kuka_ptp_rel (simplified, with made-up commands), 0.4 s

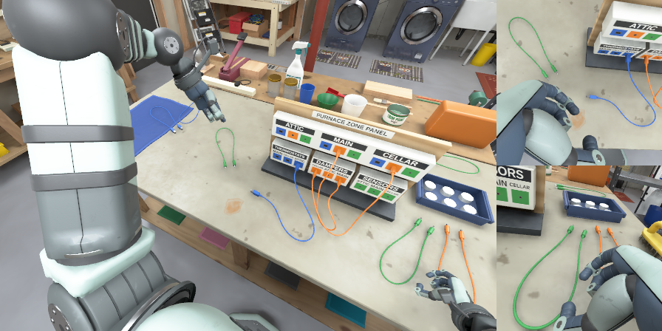R joints 116 71 24 122 0 32 -31, 474 -273 73, 25 51 -82, 90 -44 0, 20, tips 13 17 91, 14 62 92, 5 37 62, -8 34 55. L joints 151 15 -44 86 -68 -52 70, 461 328 352, -20 -80 -57, -58 -38 72, 19, tips 14 -17 90, 14 -62 91, 5 -36 63, -8 -34 56. Torso joints 830. Base. Head 32 49. Camera 120 40 681, 56 35 -75, 53 -85 0

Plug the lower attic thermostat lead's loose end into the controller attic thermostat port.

R: PTP_REL {A1 -0.11, A2 -0.62, A3 0.26, A4 0.36, A5 0.26, A6 0.76, A7 0.54}
R: GRIP(20.2)
L: PTP_REL {A1 -0.32, A2 0.82, A3 0.04, A4 -0.71, A5 -0.05, A6 -0.08, A7 -0.22}
L: GRIP(19.2)
SET_base({forward 3.1, left 51.6, turn_left 4.32})
